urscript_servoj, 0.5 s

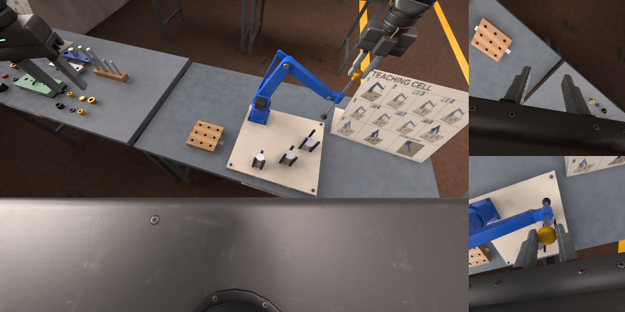R joints 128 37 -133 87 -74 30 -25, 564 -391 328, 0 -1 -100, -38 -93 1, 27. L joints 151 49 -133 118 -80 35 -24, 421 389 402, 0 0 -100, -15 99 0, 48. Torso joints 809. Base. Head 0 64. Camera 113 -1 657, 43 0 -90, 0 -100 0
servoj([2.2269, 0.6450, -2.3159, 1.5169, -1.2931, 0.5184, -0.4354]) # right
rq_move(192) # right
servoj([2.6309, 0.8564, -2.3288, 2.0580, -1.3964, 0.6113, -0.4219]) # left
rq_move(144) # left
set_torso([0.809])
set_base([0.000, 0.000, 0.0000])
set_head([0.0005, 1.1211])

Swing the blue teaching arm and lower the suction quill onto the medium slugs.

servoj([2.2790, 0.7418, -2.2010, 1.8745, -1.3129, 0.4457, 0.1094]) # right
rq_move(255) # right
servoj([2.6305, 0.8576, -2.3305, 2.0553, -1.3971, 0.6106, -0.4261]) # left
set_base([0.000, 0.000, 0.0001])
set_head([0.0009, 1.1191])
